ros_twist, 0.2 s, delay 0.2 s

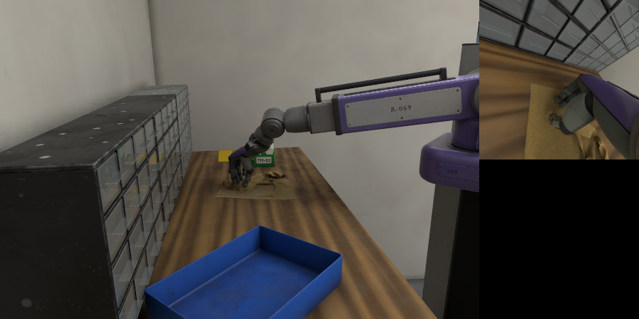R 300 -585 38, 0 -5 -100, 2 -100 5, 22, tips 15 30 121, 21 66 123, 4 66 123, -12 67 119, -28 68 108. Camera 1093 163 423, -70 -66 -28, -68 73 -3

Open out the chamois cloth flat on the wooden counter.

twist: {linear: {x: -0.005, y: 0.003, z: -0.014}, angular: {x: -0.13, y: 0.01, z: 0.00}}
gripper: {position: 0.022}
thumb: {thumb_x: 0.000, thumb_y: 0.000, thumb_z: 0.000}
index: {index_x: 0.000, index_y: 0.000, index_z: 0.000}
middle: {middle_x: 0.000, middle_y: 0.000, middle_z: 0.000}
ring: {ring_x: 0.000, ring_y: 0.000, ring_z: 0.000}
little: {little_x: 0.000, little_y: 0.000, little_z: 0.000}
